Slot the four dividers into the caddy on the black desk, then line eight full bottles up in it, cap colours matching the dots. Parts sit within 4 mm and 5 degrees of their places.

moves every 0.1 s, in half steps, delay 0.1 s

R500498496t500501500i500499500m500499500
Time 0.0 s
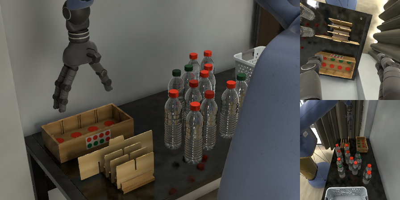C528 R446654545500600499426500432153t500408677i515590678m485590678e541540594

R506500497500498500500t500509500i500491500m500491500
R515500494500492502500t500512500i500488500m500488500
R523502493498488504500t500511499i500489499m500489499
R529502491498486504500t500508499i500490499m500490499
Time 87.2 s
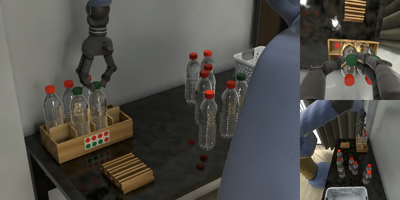C528 R450666593492600495418491443028t500476676i515526678m485526678e561548615

Rt500494500i500508500m500503500
R500494496i500502500
R500480496i500499500
R502466496
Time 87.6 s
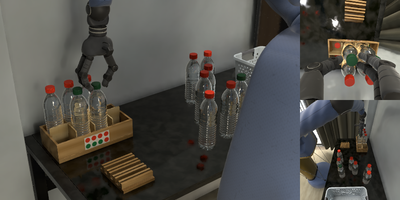C528 R450666593492600495418491443041t500468676i515533678m485531678e561548615

R511458495i500498500
R523458495500500498500
R547456492e534470500
R572458489502500496500
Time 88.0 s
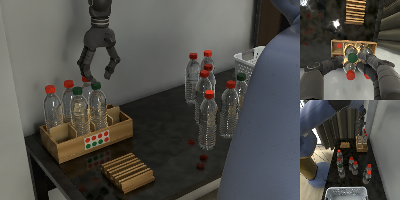C528 R455657592493600496418492443040t500468676i515531678m485531678e567542615

R601468484
R621488481
R629500480e604498537
R631506480e605498533
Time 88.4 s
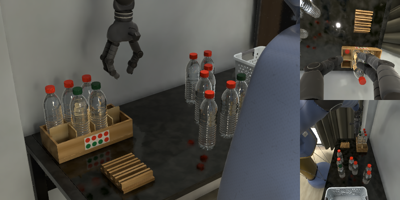C528 R476653589493600497418493443040t500468676i515531678m485531678e582539620

R630506478e605504531
R630506478e607508527
R631504480e610510522
R631504480e612514520
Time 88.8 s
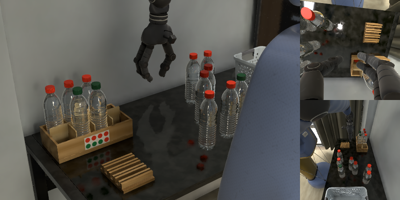C528 R507655585493600497418493443040t500468676i515530678m485530678e611539627

R631508480e615518516
R629514480e611524514
R619522480e605530513
R605528481e591534511
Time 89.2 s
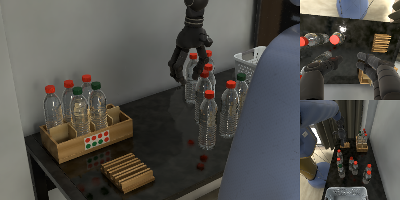C528 R535658582493600497418492443040t500468676i515530678m485530678e636543630

R578526485
R552520490
R525512493
hold
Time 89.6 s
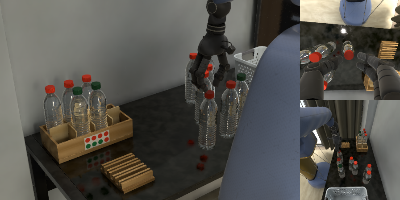C528 R547662580494600496418493443040t500468676i515530678m485530678e645547631

hold
hold
R502506496
R502516496t500504500i500497500m500496500
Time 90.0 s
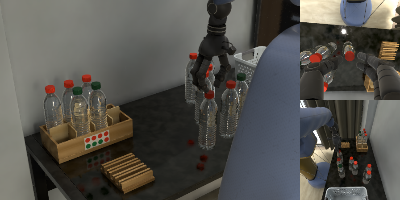C528 R547663580494600496418493443040t500468676i515530678m485530678e645548631

R502522496i500496500m500495500
R500524498t500504500i500496500m500495500
R500520498t500504500i500496500m500495500
R499514496t500504500i500496500m500495500
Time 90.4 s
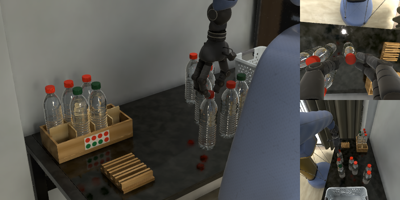C528 R548668580495600496418493443032t500472676i515527678m485526678e644550632

R499508496t500504500i500496500m500495500e502506502
R500504496t500504500i500496500m500499500
Rt500499500i500496500m500501500
R500500498i500496500
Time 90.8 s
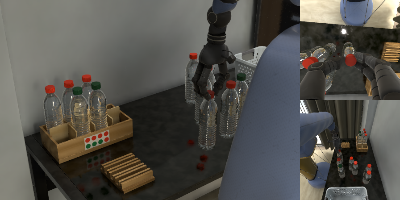C528 R548670580494600496418493443025t500476676i515523678m485523678e643551633

Rt500505498i500497499m500495498
Rt500518493i500490496m500486495
Rt500521492i500488495m500484495
R500492498i500487495
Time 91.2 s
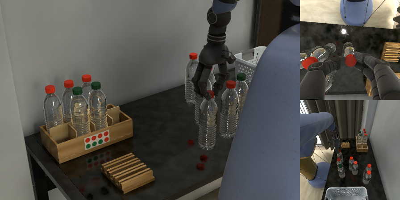C528 R548670580494600496418493443022t500477675i515520677m485522677e643551633

R496484498t500520492i500486495m500483494
R486476502t500521492i500485495m500482494
R473470507t500524490i500483493m500479492
R452462514t500526488i500481492m500477491
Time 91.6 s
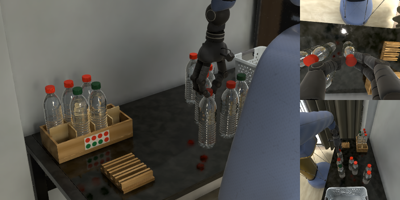C528 R546667581494600496418493443021t500478676i515520677m485522678e643550633

R433460524t500528487i500479492m500476490e463480493
R418460530e449476492
R409460535t500527487e443478491
R405456537e441480491
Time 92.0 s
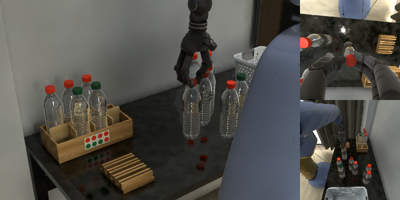C528 R531660587495600496418494443020t500479676i515520677m485522678e634545631

R407456537e439482490
R407456535e437482488
R405456535e433482486
R405456535e431484484
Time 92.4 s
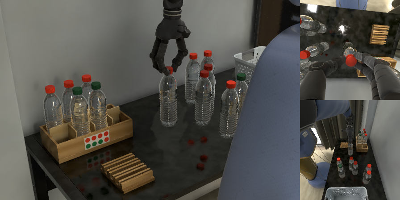C528 R510652595495600496418494443020t500479676i515520677m485522678e619540628

R405458535e431486484
R405460537e428488481
R405462537e424488479
R403464536e420490476
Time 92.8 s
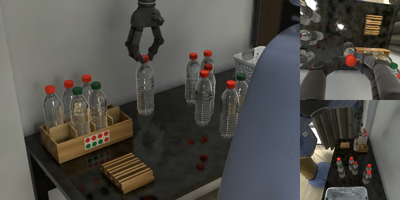C528 R489645604495600496418494443020t500479676i515520677m485522678e603537624

R403468536e419494474
R403476536e415500471
R407484533e415506473
R418492530e422512476
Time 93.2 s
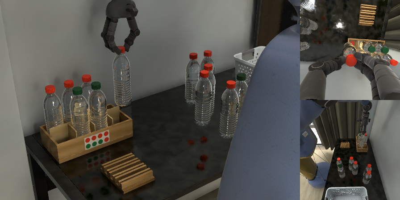C528 R468640612495600496418494443020t500479676i515520677m485522678e585535618

R433498524e434516482
R456502515e453516488
R475502507e472510495
R492498503e486506498
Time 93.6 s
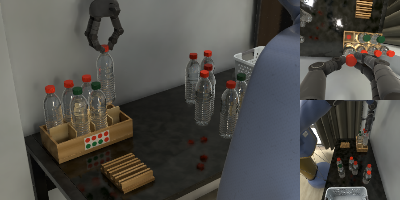C528 R455641617495600496418494443020t500479676i515520677m485522678e571537613

hold
hold
hold
hold
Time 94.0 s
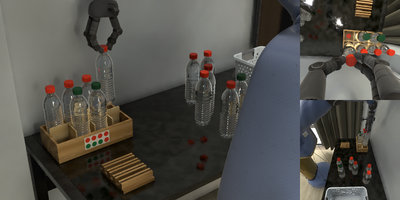C528 R455641618494600497418493443020t500479676i515520677m485522678e570537613

hold
R500506498
R500520498500500502500
R500532498
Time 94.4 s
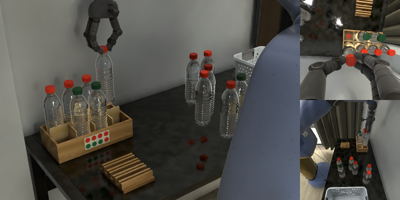C528 R455643618494600497418493443020t500479676i515520677m485522678e570537613

R500538500
R500550498
R500558498e492538519
R500560496e490536517
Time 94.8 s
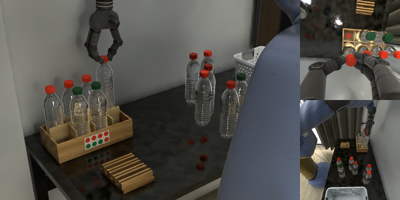C528 R455653618494600496418493443020t500479676i515520677m485522678e570543617

R500552496500500502500e494534517
R500536496e492528513
R500520498e493520507
R500508496e494512503
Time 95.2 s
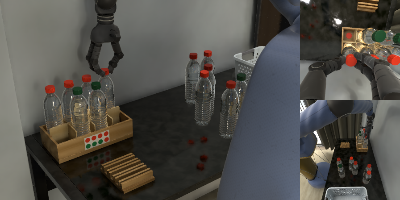C528 R455665618493600496418492443020t500479676i515520677m485522678e568549620

R500506496t500521491i500484494m500482493
R500502496t500507497i500495498m500494498
R500502496t500499500i500501500m500501500
Rt500498500i500502500m500502500
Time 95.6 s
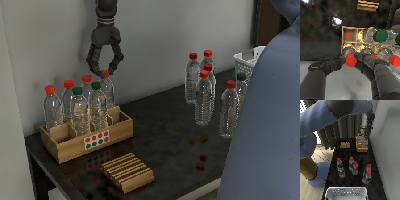C528 R455666618493600496418492443022t500478676i515521677m485523678e568550620

Rt500497500i500503500m500503500
Rt500496500i500504500m500504500
Rt500492500i500509500m500507500
Rt500494501i500507501m500507500
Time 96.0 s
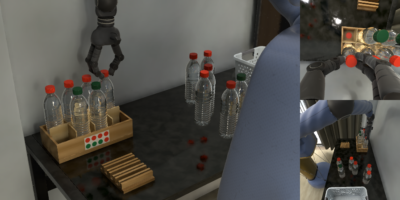C528 R455667618493600496418492443030t500474676i515524678m485527678e568551621

R500494496m500504500
R500480496m500501500
R502466498m500499500
R508460497
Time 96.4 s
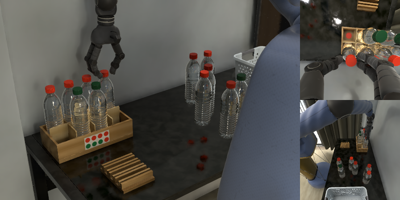C528 R455664618493600496418492443040t500468677i515530678m485532678e569550620

R520460498500500498500
R542458499
R566456500500500498500e557472509
R596468504e582476518
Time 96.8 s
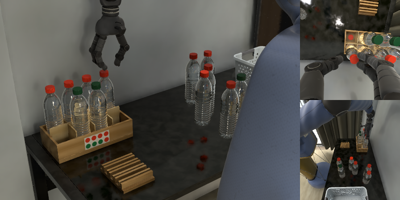C528 R461656618494600496418493443040t500468677i515530678m485531678e574546620

R616484504e601488529
R624498505e611500534
R626504505e611504530
R627506503
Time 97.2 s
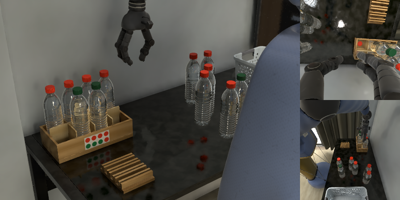C528 R486653620493600497418493443040t500468677i515530678m485531678e596541626

R627504501
R627502501e617514514
R629504504e618516508
R629506504e620522505
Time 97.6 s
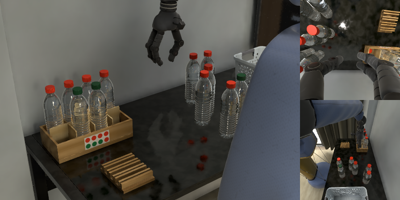C528 R513655621493600496418492443040t500468677i515530678m485531678e623543630

R624510505e619530502
R614520504e607536501
R600526502
R574528501500500496500
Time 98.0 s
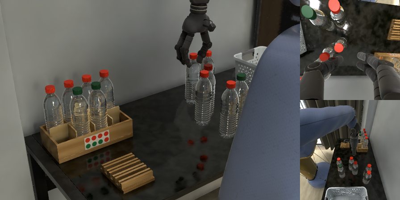C528 R539658622493600496418492443040t500468677i515530678m485531678e649549631

R548520500
R522510499
hold
hold
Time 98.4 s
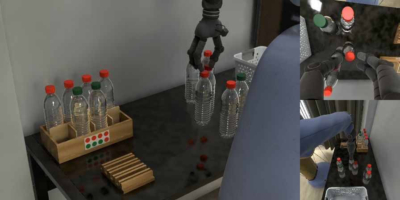C528 R548662623494600496418493443040t500468677i515530678m485531678e660555631

hold
hold
R500508496
R500518498t500504500i500495500m500496500
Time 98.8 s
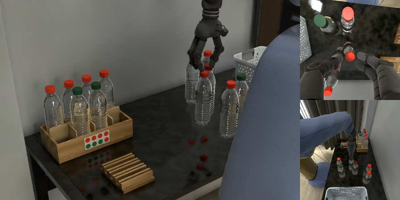C528 R548663623495600496418494443040t500468677i515530678m485531678e660554631

R500524498t500505500i500494500m500495500
R500524498t500505500i500494500m500495500e501512506
R500520496t500505500i500494500m500495500
R499514496t500505500i500494500m500495500
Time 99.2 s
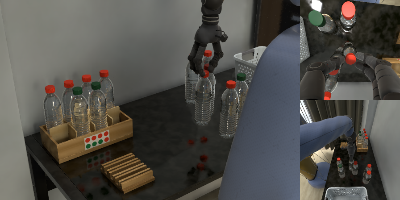C528 R549668623495600496418494443030t500473677i515525678m485526678e659556632

R498508498t500505500i500494500m500495500
R498504498t500499500i500498500m500501500
Rt500511496i500491497m500492498
Rt500522491i500483493m500484494
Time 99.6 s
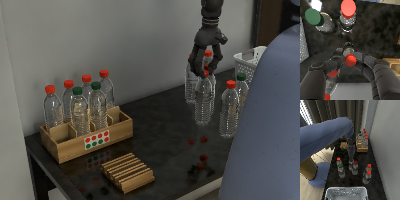C528 R548670623495600496418494443025t500475677i515521679m485524678e658557633

Rt500531486i500476490m500477491
hold
Rt500529486i500476490m500478491
R500492496
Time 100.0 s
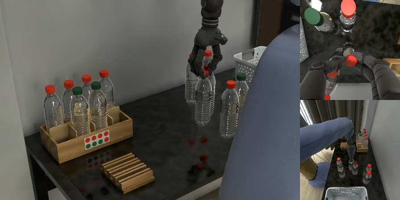C528 R548670623495600496418494443020t500478676i515520678m485522677e658557633

R497486496
R487478494
R473470491
R454466484e460474499
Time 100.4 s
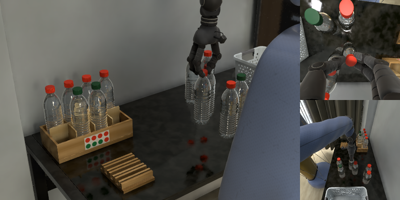C528 R547668623495600496418494443020t500478676i515520678m485522677e657557633

R434466478e440470499
R417460474e424468499
R409458471500502502500e416468496
R405458468e414468494
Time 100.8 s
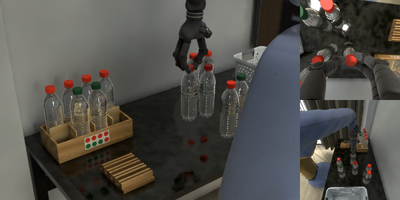C528 R531661618495600496418494444020t500478676i515520678m485522677e644550632

R405460468e412474491
R405460470e411476487
R405460470e411478485
R405462468e409480483
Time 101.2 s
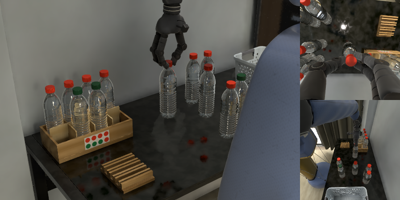C528 R511654612495600496417494444020t500478676i515520678m485522677e624542629

R403462468e410482481
R403464470e410484477
R402464474e410488475
R404466476e413490473
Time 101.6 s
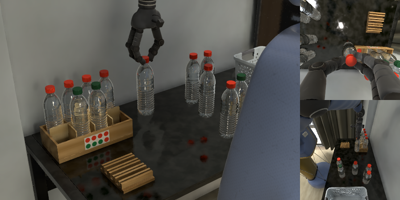C528 R490647606495600496417494444020t500478676i515520678m485522677e603537624

R408470481e415492471
R417474486e425496473
R431478489500498502500e436500476
R455484492e456502484
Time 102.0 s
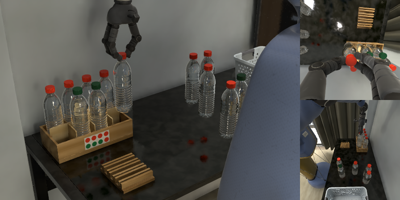C528 R469642603495600496418494444020t500478676i515520678m485522677e582534616

R474488495
R490492497
R496492498502500500500
hold
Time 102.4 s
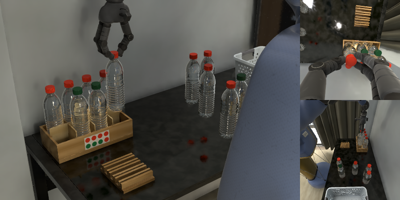C528 R465641603495600496418493443020t500478676i515520678m485522677e579534615

R499494496
hold
hold
hold
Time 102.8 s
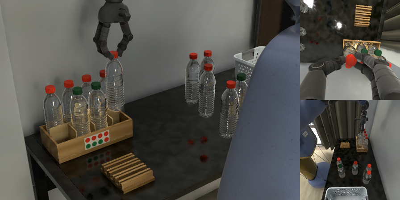C528 R465641603495600496418494443020t500478676i515520678m485522677e579534615

hold
hold
hold
hold
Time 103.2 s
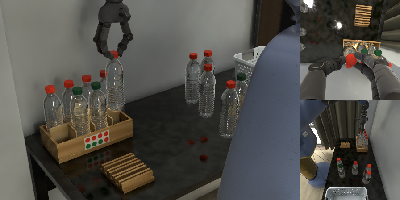C528 R465641603495600496418494443020t500478676i515520678m485522677e579534615

hold
hold
hold
R500506498
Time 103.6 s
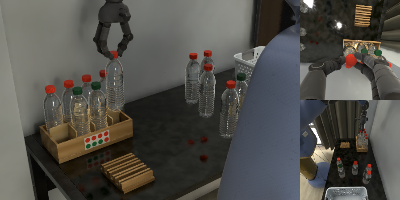C528 R465641603495600496418494443020t500478676i515520678m485522677e579534615

R500520498500500502500
R500530500498500502500
R500536500
R498548498e490532517
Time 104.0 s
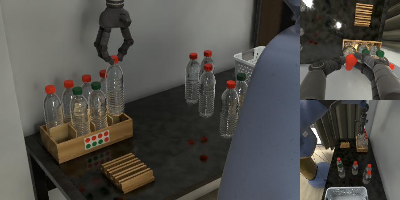C528 R465647603494600495418493443020t500478676i515520678m485522677e579537617

R499558496e488536519
R501560494e490536519
R500554496e492534517
R502536498e491526511
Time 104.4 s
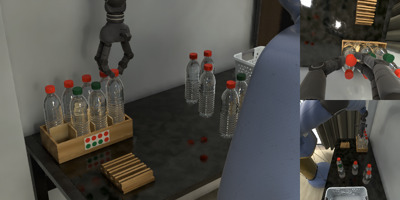C528 R465660603494600495418493443020t500478676i515520678m485522677e576543620

R500520498e497518510
R500508496e497512506
R500508496t500522491i500481493m500483494e498510504
R500504496t500508497i500493498m500494498
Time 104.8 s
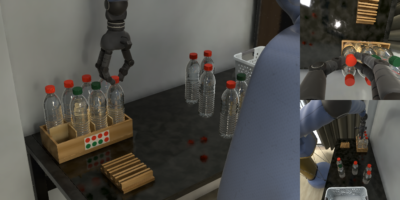C528 R465666603494600495418493443020t500478676i515520678m485522677e575547622

R500502498t500499500i500501500m500501500
Rt500498500i500502500m500502500
Rt500497500i500503500m500503500
Rt500496500i500504500m500504500
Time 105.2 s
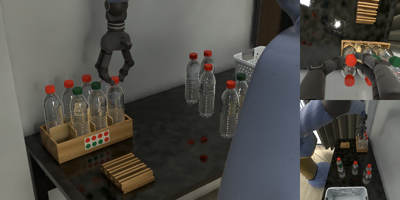C528 R465666603494600495418492443025t500476676i515523678m485524678e575547622

Rt500492500i500509500m500507500
Rt500494500i500509499m500507500
Ri500508499m500504500
R500494496i500502500m500500501
